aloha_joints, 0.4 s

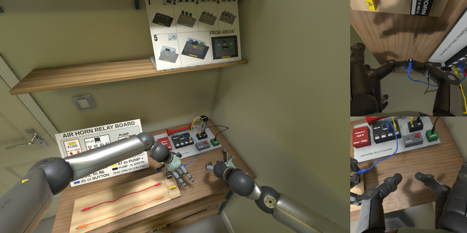R joints -17 52 -21 131 2 -58 144, 486 -279 162, 74 -2 -67, -3 -100 0, 24, tips 0 -22 145, 23 99 133, 0 20 147, -23 102 129. L joints 64 13 -90 78 -49 -13 -27, 534 -125 95, 10 -49 -86, 99 16 3, 4, tips 0 14 129, 23 -84 142, 0 -8 131, -23 -85 142. Torso joints 905. Base. Camera 138 -17 791, 75 -14 -64, -18 -98 0
[1.124, 0.219, -1.565, 1.365, -0.856, -0.228, -0.478, 0.03, 0.000, 0.014, 0.129, 0.023, -0.084, 0.142, 0.000, -0.008, 0.131, -0.023, -0.085, 0.142, -0.289, 0.903, -0.366, 2.290, 0.039, -1.009, 2.514, 0.19, 0.000, -0.022, 0.145, 0.023, 0.099, 0.133, 0.000, 0.020, 0.147, -0.023, 0.102, 0.129, 0.905, 0.000, 0.000, 0.000]

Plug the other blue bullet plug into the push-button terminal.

[1.044, 0.387, -1.543, 1.502, -0.604, -0.161, -0.650, 0.00, 0.000, 0.010, 0.127, 0.023, -0.079, 0.145, 0.000, 0.000, 0.126, -0.023, -0.080, 0.144, -0.288, 0.903, -0.365, 2.292, 0.037, -1.012, 2.515, 0.19, 0.000, -0.022, 0.145, 0.023, 0.103, 0.129, 0.000, 0.020, 0.147, -0.023, 0.103, 0.129, 0.904, 0.000, 0.000, 0.000]
